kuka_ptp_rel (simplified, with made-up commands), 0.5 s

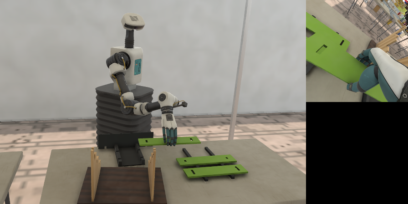R joints 35 19 81 -9 -87 43, 568 -442 131, 1 1 -100, 63 -78 0, 70, tips 15 4 125, 21 89 125, 4 89 125, -13 89 122, -28 85 109. Torso joints 360. Base. Camera 1142 -1732 746, -45 85 -28, 87 49 5

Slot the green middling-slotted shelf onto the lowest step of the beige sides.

PTP_REL {A1 -8.00, A2 16.77, A3 1.83, A4 16.48, A5 4.33, A6 2.97}
GRIP(54.7)
SET_thumb({thumb_x 1.5, thumb_y -0.3, thumb_z -0.1})
